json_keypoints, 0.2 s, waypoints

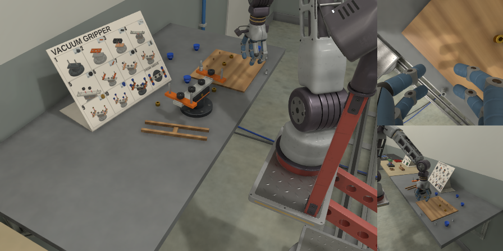R 603 -363 98, -1 1 -100, 76 -65 -1, 41, tips 19 -28 147, 18 28 147, -18 28 147, -18 -28 147. Base. Camera 270 809 750, 36 -67 -65, -88 -47 0
{"arm": {"points": [603.6, -364.5, 218.0, 579.6, -343.3, 98.4, 626.0, -382.5, 97.6], "thumb": [18.6, -28.4, 146.7], "index": [18.4, 28.3, 146.5], "middle": [-18.4, 28.2, 146.6], "ring": [-18.4, -28.1, 146.5]}, "base": [0.0, 0.0, 0.000]}

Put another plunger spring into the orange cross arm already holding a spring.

{"arm": {"points": [567.7, -409.8, 200.0, 545.0, -388.4, 80.2, 589.9, -429.9, 79.8], "thumb": [18.6, -28.2, 146.7], "index": [18.4, 28.8, 146.4], "middle": [-18.4, 27.8, 146.7], "ring": [-18.4, -27.9, 146.7]}, "base": [0.0, -0.2, 0.000]}
